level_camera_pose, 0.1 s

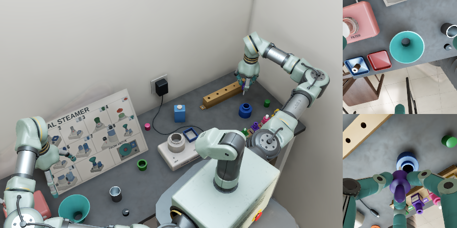R 307 1211 1164, -1 100 0, 81 1 -59, 23, tips 0 -19 146, 17 9 146, -17 10 146. L -419 1093 649, 0 100 0, 70 0 72, 142, tips 0 82 147, 71 -41 147, -71 -41 147. Base. Camera 1378, -1 77 64, 100 2 0
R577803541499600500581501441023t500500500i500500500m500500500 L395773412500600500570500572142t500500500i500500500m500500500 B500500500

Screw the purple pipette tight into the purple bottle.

R581801525499600499600501500008t500508497i489494494m510494494
